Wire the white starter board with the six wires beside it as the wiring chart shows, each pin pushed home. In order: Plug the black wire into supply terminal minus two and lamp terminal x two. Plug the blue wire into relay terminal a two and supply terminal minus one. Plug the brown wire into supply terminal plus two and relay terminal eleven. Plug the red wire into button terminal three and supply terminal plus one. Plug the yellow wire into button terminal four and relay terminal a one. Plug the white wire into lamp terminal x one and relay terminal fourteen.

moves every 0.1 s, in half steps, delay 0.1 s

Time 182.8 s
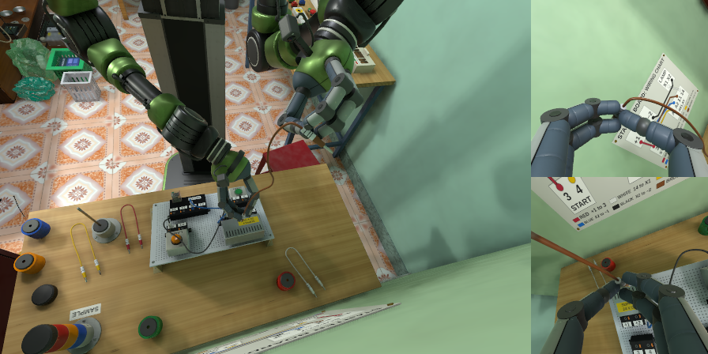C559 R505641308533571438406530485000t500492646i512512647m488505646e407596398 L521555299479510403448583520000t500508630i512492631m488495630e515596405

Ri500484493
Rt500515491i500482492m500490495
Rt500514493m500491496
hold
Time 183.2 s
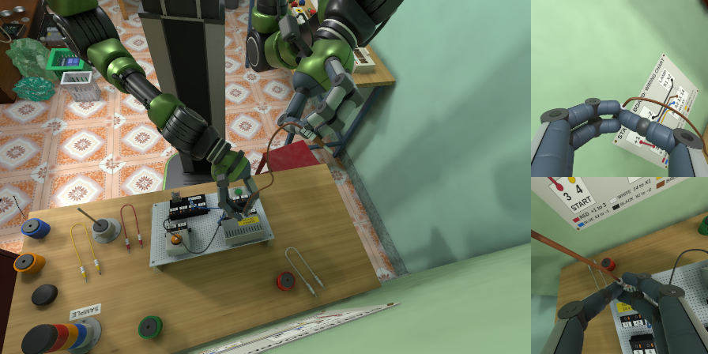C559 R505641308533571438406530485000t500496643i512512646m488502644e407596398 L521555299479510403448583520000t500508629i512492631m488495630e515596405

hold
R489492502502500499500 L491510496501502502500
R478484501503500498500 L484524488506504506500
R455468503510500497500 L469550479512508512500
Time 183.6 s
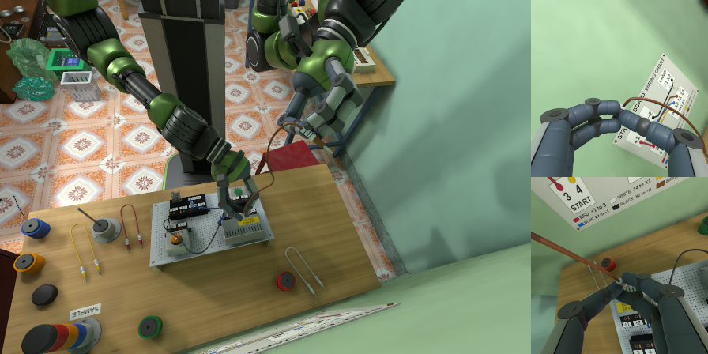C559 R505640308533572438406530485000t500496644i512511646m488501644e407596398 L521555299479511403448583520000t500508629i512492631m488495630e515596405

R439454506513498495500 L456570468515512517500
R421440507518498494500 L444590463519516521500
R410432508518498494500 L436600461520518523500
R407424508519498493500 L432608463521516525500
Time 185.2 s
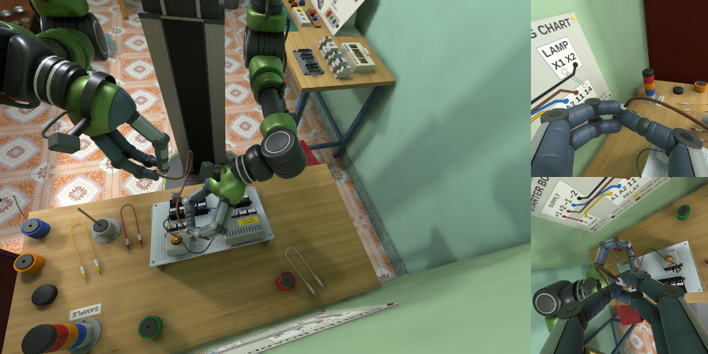C559 R468587305554581477416554495000t500495644i512511646m488501644e404595389 L478621288446535424431534564000t500508630i512492631m488496629e511596405

R509438483511494491500 L451562519517504509500t500498499m500499500
R507454489508496493500 L465544516i500504497
R505468493505498497500 L477530511506502503500t500499499i500503498
R502482496 L486516508t500499500i500501499m500501500
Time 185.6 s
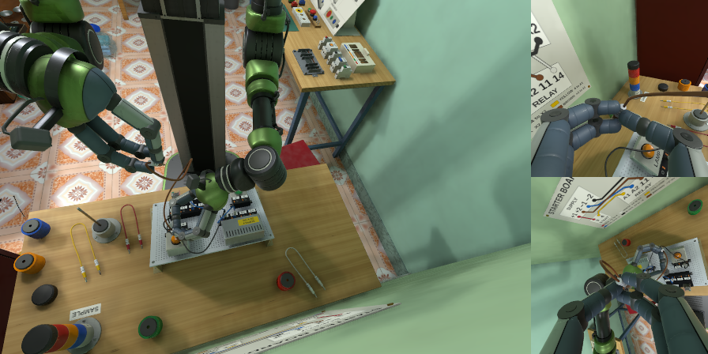C559 R469576301559579485419559496000t500495644i512511646m488501644e406592378 L469633291442539429431523569000t500508630i512492631m488495629e510596404

Lt500501500i500499500m500499500
Lt500502500i500498500m500498500
Lt500504500i500496500m500496500
Lt500508500i500492500m500491501
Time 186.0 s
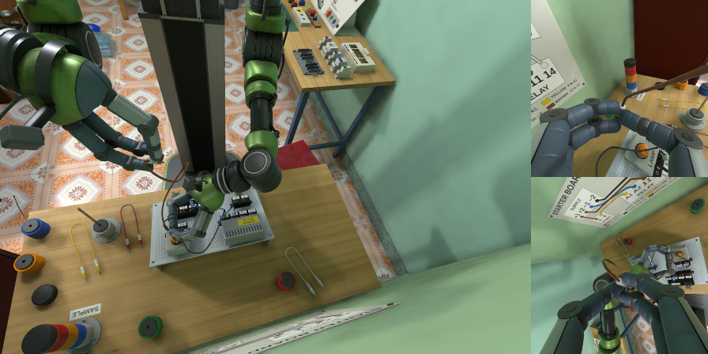C559 R470574301559579487420559496000t500495644i512511646m488501644e407591375 L468635291441540430432522570000t500508630i512491631m488495629e510596404

Lt500508500m500491501
Rt500513494
hold
Li500500499m500498500
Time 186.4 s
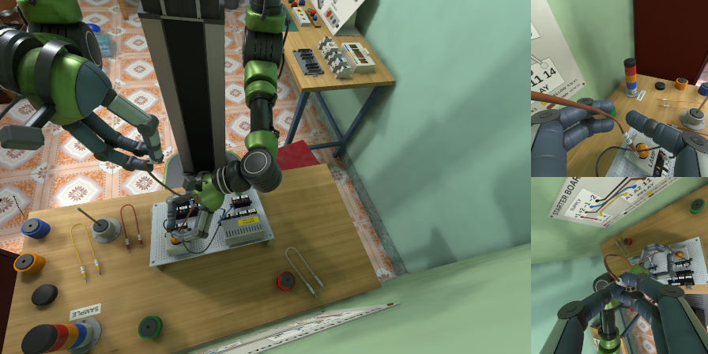C559 R470574300559579487420560496000t500495644i512511646m488501644e407591375 L468635291441540430432522570014t500517630i512484631m488486630e510596404

hold
hold
L502498503
L506494510
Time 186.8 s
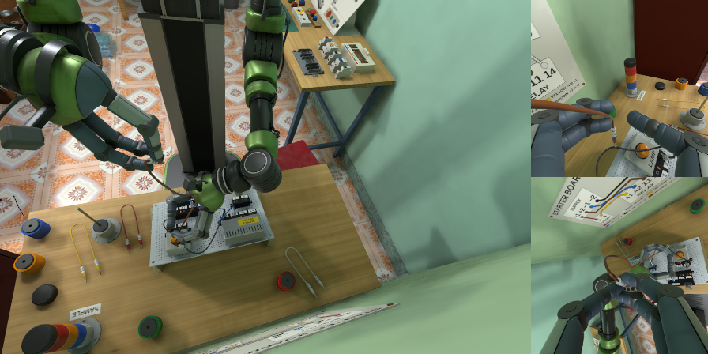C559 R470574300559579487420560496000t500495645i512511646m488501644e407591375 L468635291441540430432522570016t500518630i512484630m488484630e510596404

L515490521501500502500
L532486539502498503500
L548486558504498507500
L565494571505494513500
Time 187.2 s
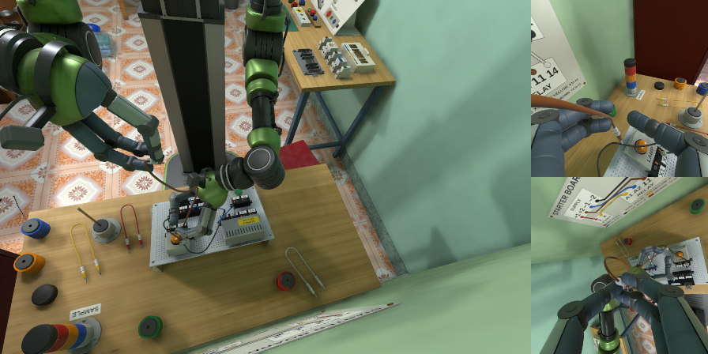C559 R470574300559579487420560496000t500495645i512511646m488501644e407591375 L470634294441540430431521570016t500518630i512484630m488484630e510596407

L574506579507492519500
Ri500481490 L575516577508490521500
L568522569508490521500
L556520556508492518500
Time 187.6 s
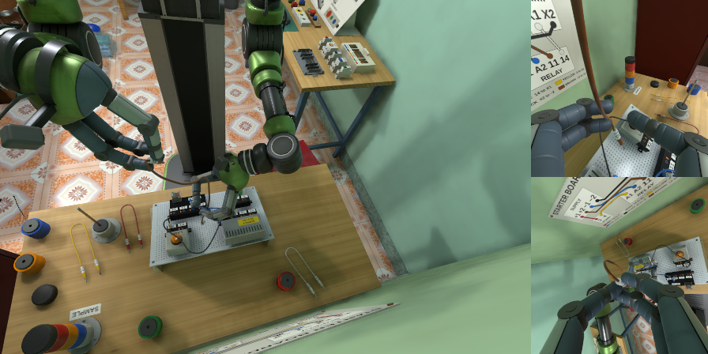C559 R470574301559579487420560496000t500495645i512510646m488501644e407591375 L481634306440538429427512568016t500518630i512484630m488484630e510596417

L545518545507494517500
L531512533504496511500
R499498503 L521510525504496507500
L511504515502498503500
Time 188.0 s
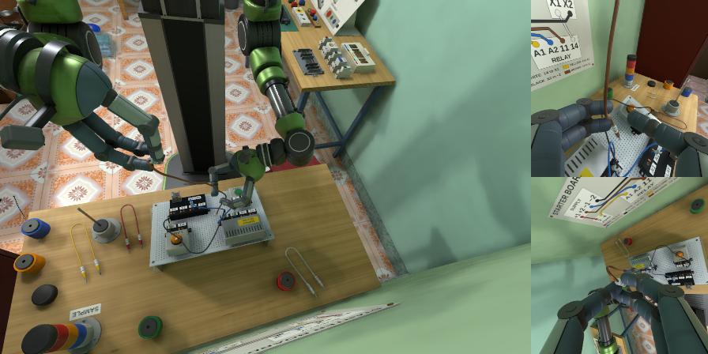C559 R470574300559579487420559496000t500495645i512510646m488501644e407591375 L490637314440535428424502565016t500518630i512484630m488484630e508596421

hold
hold
Li500499501
hold
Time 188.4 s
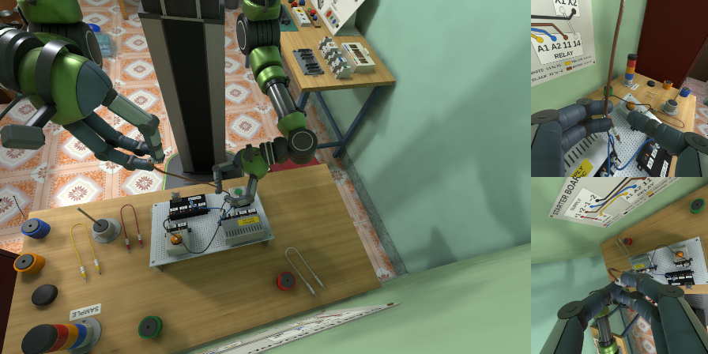C559 R470574301559579487420559496000t500495645i512510646m488501644e407591375 L491638315440534428423500564016t500518630i512484630m488484630e507596422

hold
hold
Lt500504505i500496504m500495505
Lt500520514i500480513m500480514
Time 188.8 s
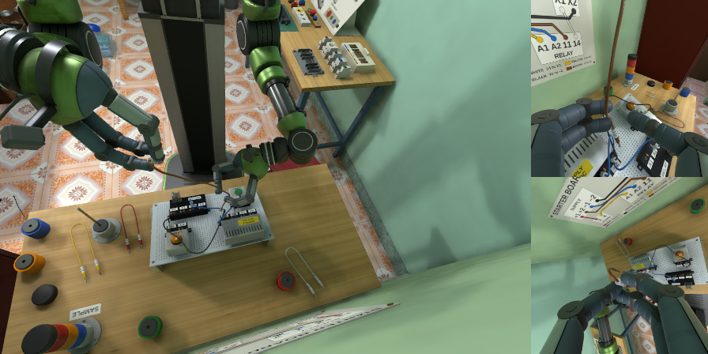C559 R470574301559579487420559496000t500495645i512510646m488501644e407591375 L491638315440534428423500564017t500518630i512484631m488484630e507596421

Lt500541518i500459517m500459518
Lt500549511i500451511m500451511
Lt500536503i500465503m500464503
Lt500520497i500480498m500480498
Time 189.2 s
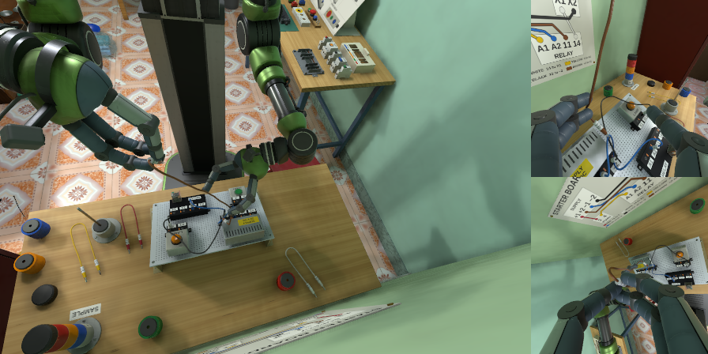C559 R470574301559579487420559496000t500495645i512510646m488501644e407591375 L491638315440534428423500564088t500553648i512448649m488449649e507596421

Lt500509498i500488497m500490498
Rm500493496 Li500490498m500494499
Rt500513493m500494496 Li500496500
Rm500493496 Li500501501
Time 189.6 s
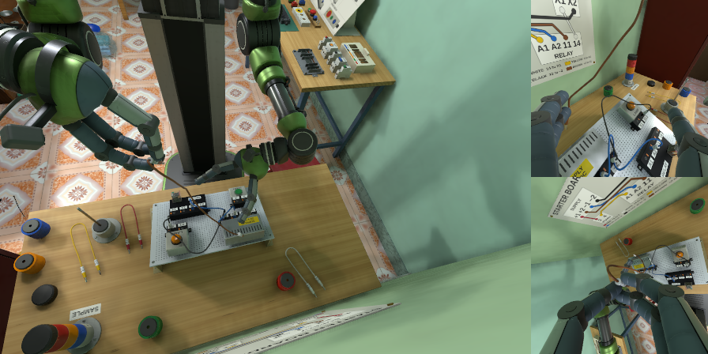C559 R470574301559579487420559496000t500495645i512510646m488501644e407591375 L491638315440534428423500564126t500574646i512425646m488427647e507596421

Li500503501
hold
hold
hold
